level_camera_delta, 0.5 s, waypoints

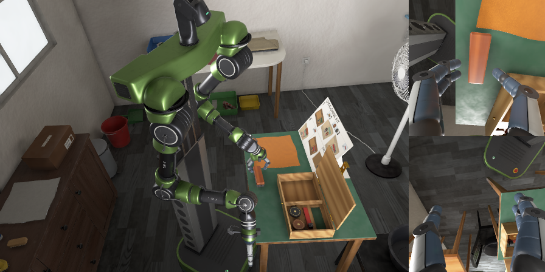R 57 1202 593, 0 100 0, 4 0 100, 126, tips 0 -75 146, 12 74 147, -12 74 147. L 163 1285 1089, 0 100 0, 100 0 5, 57, tips 0 38 145, 12 -36 147, -12 -36 147. Base. Camera 2151, -8 67 73, 99 11 0

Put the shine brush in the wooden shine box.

R500500500i500500500m500500500 L504528497500500501501t500501500i500500500m500500500 B500500500
